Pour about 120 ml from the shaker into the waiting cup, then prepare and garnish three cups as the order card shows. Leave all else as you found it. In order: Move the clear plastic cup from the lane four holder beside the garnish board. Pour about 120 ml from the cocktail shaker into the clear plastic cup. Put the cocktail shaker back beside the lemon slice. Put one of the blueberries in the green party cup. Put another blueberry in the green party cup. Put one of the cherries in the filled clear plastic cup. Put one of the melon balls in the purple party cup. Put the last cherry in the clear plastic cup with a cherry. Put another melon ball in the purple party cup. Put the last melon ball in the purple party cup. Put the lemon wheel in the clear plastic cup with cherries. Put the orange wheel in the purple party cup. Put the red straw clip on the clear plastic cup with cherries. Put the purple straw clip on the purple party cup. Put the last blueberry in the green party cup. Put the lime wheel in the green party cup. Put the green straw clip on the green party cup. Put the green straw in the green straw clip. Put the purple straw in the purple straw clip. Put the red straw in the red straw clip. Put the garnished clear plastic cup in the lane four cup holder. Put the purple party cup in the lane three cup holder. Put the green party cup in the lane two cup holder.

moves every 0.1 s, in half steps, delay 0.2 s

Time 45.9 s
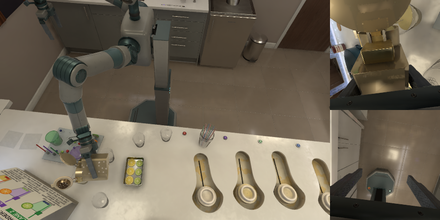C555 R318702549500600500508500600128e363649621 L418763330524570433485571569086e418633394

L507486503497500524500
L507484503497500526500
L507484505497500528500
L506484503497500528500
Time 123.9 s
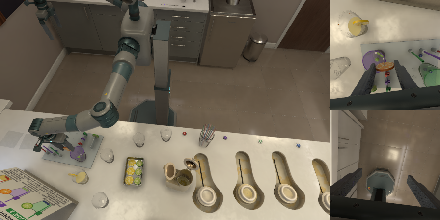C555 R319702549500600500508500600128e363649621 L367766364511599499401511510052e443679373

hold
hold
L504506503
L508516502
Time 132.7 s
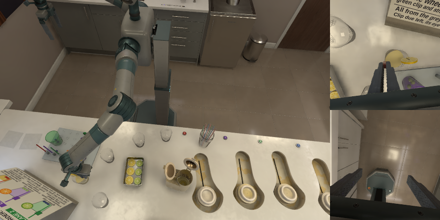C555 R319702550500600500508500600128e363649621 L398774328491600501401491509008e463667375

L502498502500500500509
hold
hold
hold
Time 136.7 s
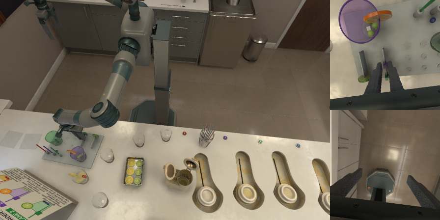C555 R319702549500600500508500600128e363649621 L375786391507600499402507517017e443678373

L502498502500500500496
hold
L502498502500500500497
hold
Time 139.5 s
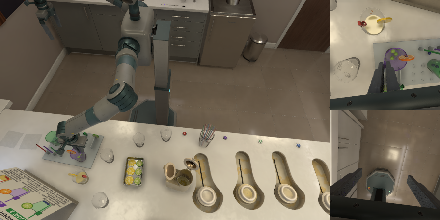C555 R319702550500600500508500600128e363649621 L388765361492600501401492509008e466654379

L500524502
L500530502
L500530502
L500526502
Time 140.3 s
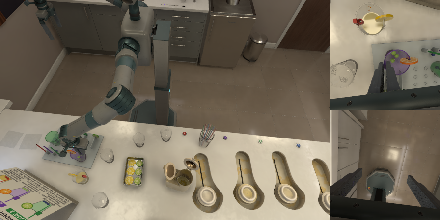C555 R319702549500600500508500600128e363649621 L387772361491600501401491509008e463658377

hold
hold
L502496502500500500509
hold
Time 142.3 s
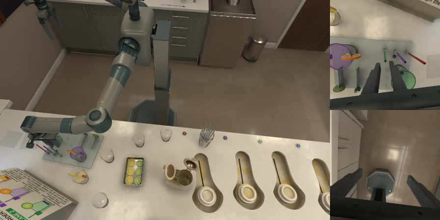C555 R318702549500600500508500600128e363649621 L340777372499600501400499493025e428700376

L469548510498496500503
L485524505
hold
hold
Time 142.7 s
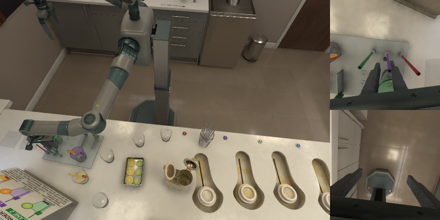C555 R318702550500600500508500600128e363649621 L334786374500600500400500491028e420709379

L502498502
hold
hold
hold
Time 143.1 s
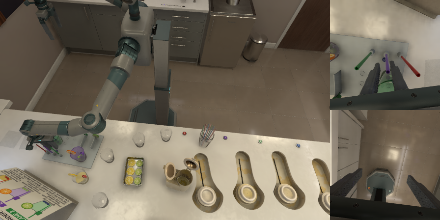C555 R319702550500600500508500600128e363649621 L334786374499600500400499491028e420709379

hold
L504506503500500500497
L504516503
L504534503
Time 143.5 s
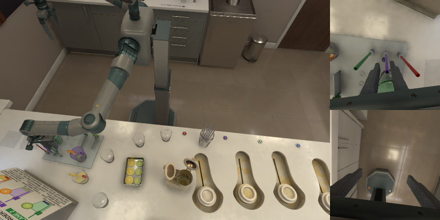C555 R319702550500600500508500600128e363649621 L334786374499600500400499491025e420710379

L504544501498500500497
L506542501
L506530501
L504516501500500500500
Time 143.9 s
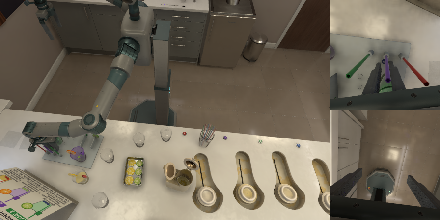C555 R319702550500600500508500600128e363649621 L334793374500600500400500491022e419713380

L506512503500500498497
hold
L504510501501500496497
hold
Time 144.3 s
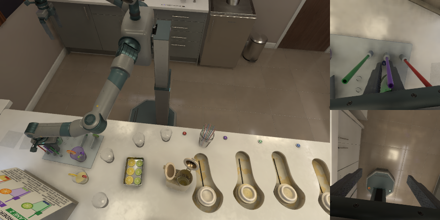C555 R319702550500600500508500600128e363649621 L334794374498600499400498491019e419713380

L506510503503500496497
hold
L507510503503500494497
L507510503501500494500
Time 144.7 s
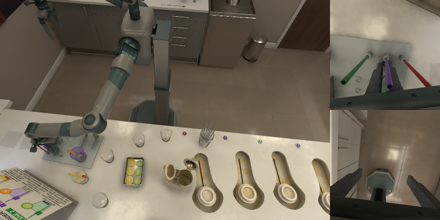C555 R319702550500600500508500600128e363649621 L334794373498600499400497491014e420713380

L507508503
L507498503
L507484503
L506454503
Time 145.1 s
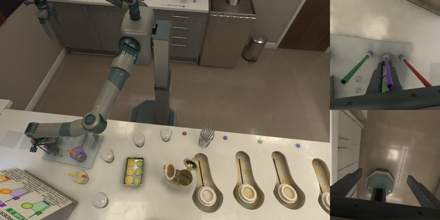C555 R319702550500600500508500600128e363649621 L334794373498600499400498491013e419713380

L504420503
L504392503
L505382507
L500390518
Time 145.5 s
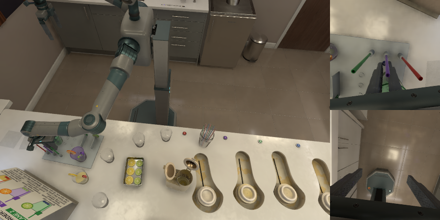C555 R318702549500600500508500600128e363649621 L334783373500600499400500491013e420709379

L495410534
L489450557
L486486573
L489512567
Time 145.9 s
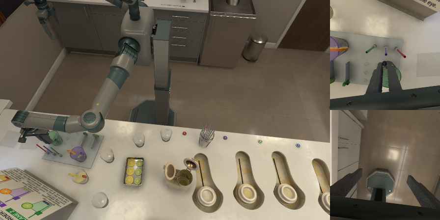C555 R319702550500600500508500600128e363649621 L333767379500600499400500491013e419705379

L493516546
L499512524
hold
hold
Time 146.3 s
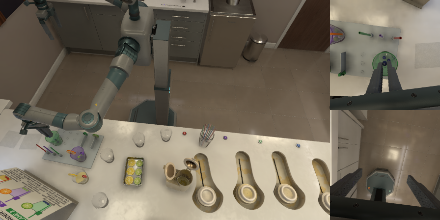C555 R318702550500600500508500600128e363649621 L331769388500600499400500491013e416708380

hold
hold
L502508502
L502520502
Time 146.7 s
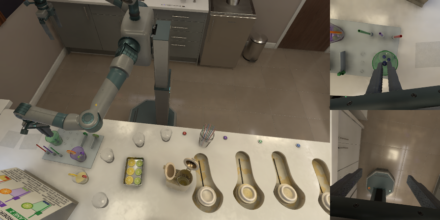C555 R319702549500600500508500600128e363649621 L331770388500600500400500491013e416708380

L502540500
L504556501
L504568503
L504568503
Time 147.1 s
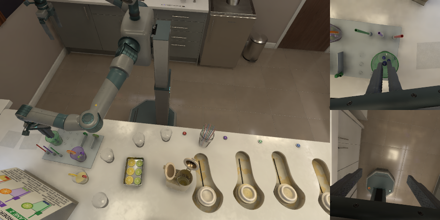C555 R319702550500600500508500600128e363649621 L331776388500600500400500491013e416710381

L502556502
L502538500
L504520503
L504506503
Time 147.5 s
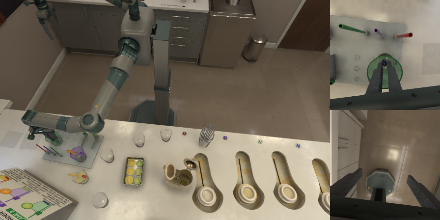C555 R319702549500600500508500600128e363649621 L331787388500600500400500491013e416714382

hold
hold
L502496502500500500506
hold
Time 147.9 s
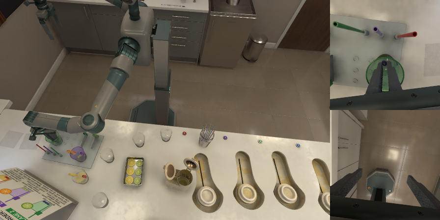C555 R319702550500600500508500600128e363649621 L331788388500600499400500491013e416714382

L502494502
L502486500
L504472501
L504446503
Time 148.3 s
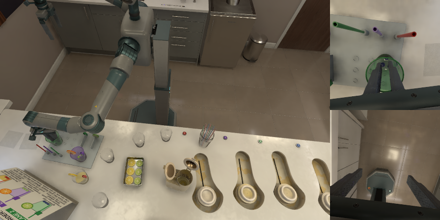C555 R319702550500600500508500600128e363649621 L331788388500600500400500491019e416714382

L504422503
L512408502
L526410505500502502500
L559434509501506504500
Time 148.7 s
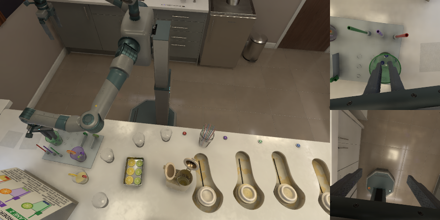C555 R319702550500600500508500600128e363649621 L332776388500600499400500491019e417710380

L593458514501510506509
L619476519503514507500
L626484522503514507507
L624488522503514507500e602358491
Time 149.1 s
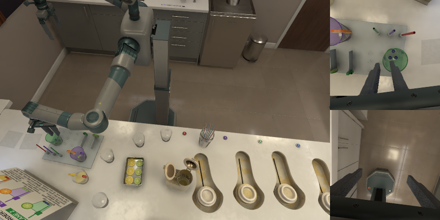C555 R319702549500600500508500600128e363649621 L345767390497600499400496496028e432694374

L620494521503512507508e591368505
L618504521503512507500
L617514519503514505507
L615526518503514505500
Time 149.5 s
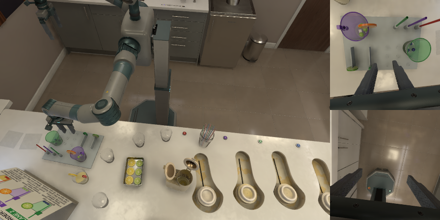C555 R319702550500600500508500600128e363649621 L366766393492600500400492504043e450669374

L611538517503514507500
L602546518501512506500
L588546517501510506505
L565536513501508504500
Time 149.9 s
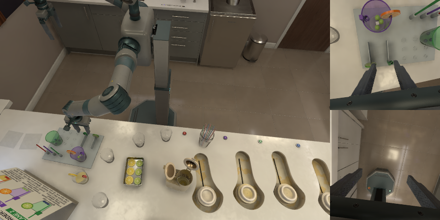C555 R319702549500600500508500600128e363649621 L386773396488599502402488513050e460655378

L543524508
L524510505
hold
hold
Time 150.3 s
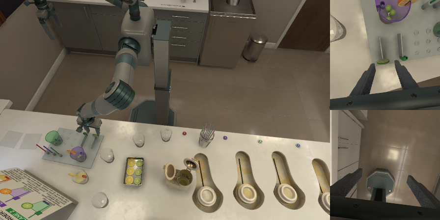C555 R319702550500600500508500600128e363649621 L395778397486599503402486516055e463652380

L504498503
hold
hold
hold
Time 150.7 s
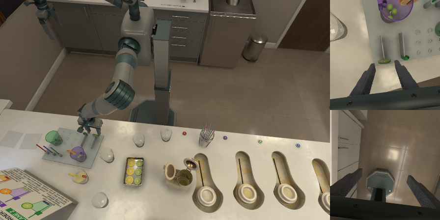C555 R319702550500600500508500600128e363649621 L395778397486599503402486516055e463652380

L500510502
L500522502498502500497
L498540502
L496548501
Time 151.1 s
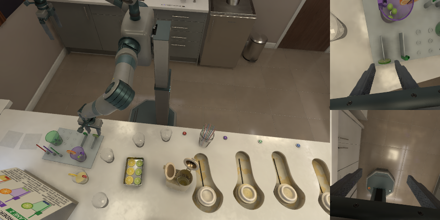C555 R319702550500600500508500600128e363649621 L395780398486599503402486517052e462653379

L496546501
L498536502
L502520502
hold
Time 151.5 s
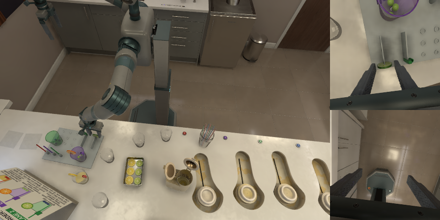C555 R318702549500600500508500600128e363649621 L394788397487599502402486517052e458659377

hold
L502498502500500500497
hold
L502498500500500500497
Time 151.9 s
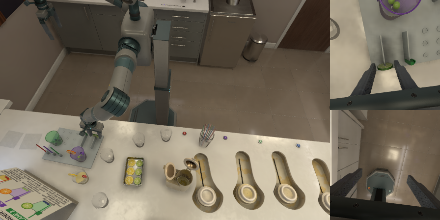C555 R319702550500600500508500600128e363649621 L394790398487599502402486517049e458660376

hold
L502496500500500502497
hold
L502498502500500500497
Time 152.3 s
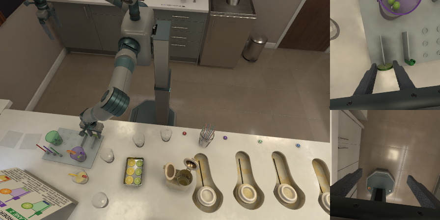C555 R319702549500600500508500600128e363649621 L394790397486599502402486517043e458660376

hold
L502496502
L502484502e508498500
L500470502
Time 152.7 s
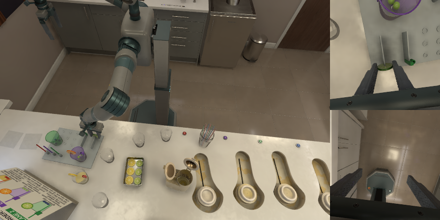C555 R319702550500600500508500600128e363649621 L394790397487599502402486517042e457660376

L488448500
L470434498500498500500
L436426496500498498500
L408432492498496498500
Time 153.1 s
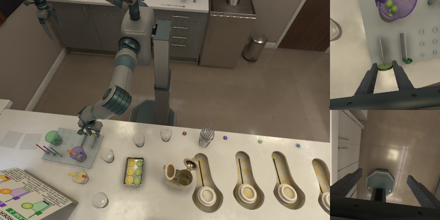C555 R319702549500600500508500600128e363649621 L392782397487599502402487517042e460657377

L390442491499496496500
L382452487499496496500
L378462487501496496500
L378472487499496496500
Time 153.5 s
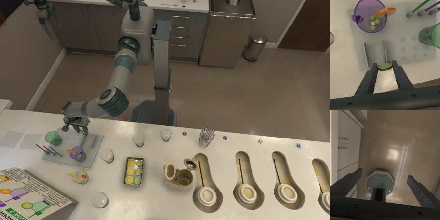C555 R318702550500600500508500600128e363649621 L373771395490599501402490515042e453664375

L380482489499496496500
L378488489
L374494486498496498500
L372496485497496495500e373642534
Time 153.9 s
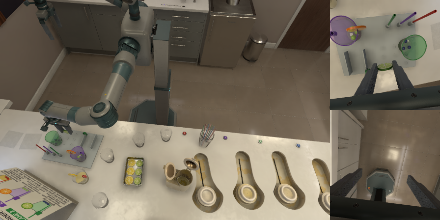C555 R319702549500600500508500600128e363649621 L351768392493600502401493512042e438686373

L378498489497496495500
L390496491495498495500
L416496494
L444496495496498499500
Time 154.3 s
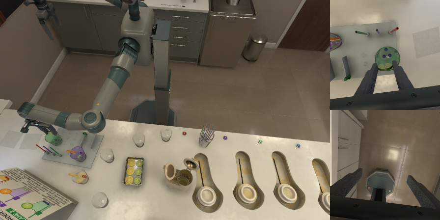C555 R318702549500600500508500600128e363649621 L329768390497600502401497510042e416707380

L474496497
hold
hold
L502498500498500502500
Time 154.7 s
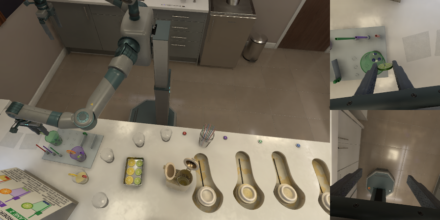C555 R319702550500600500508500600128e363649621 L321767389498600501400498510042e408711384

hold
hold
L500504502
L500512500
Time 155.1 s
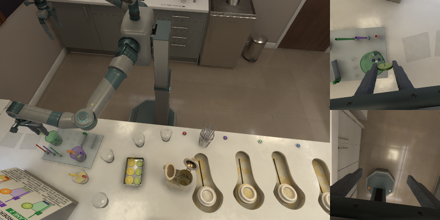C555 R318702550500600500508500600128e363649621 L321768389497600500400497510042e408711384

L502524500
L504532499
L506534501
L506530501
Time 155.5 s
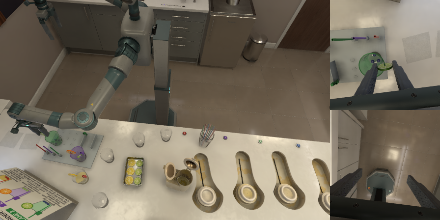C555 R319702550500600500508500600128e363649621 L321772389497600500401497510042e408712384

hold
hold
L504498503
hold
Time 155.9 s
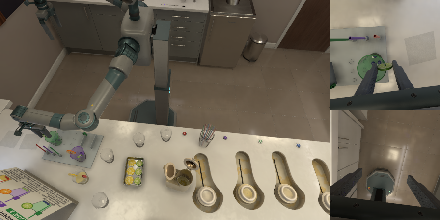C555 R319702549500600500508500600128e363649621 L321776389497600500400497510042e409713384

hold
hold
hold
hold
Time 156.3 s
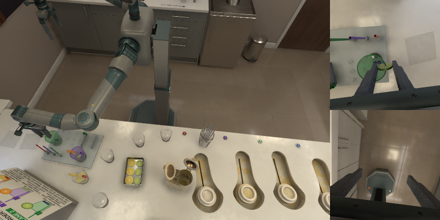C555 R319702550500600500508500600128e363649621 L321776389497600500400497510042e409713384

L502496502500500500510
hold
hold
hold
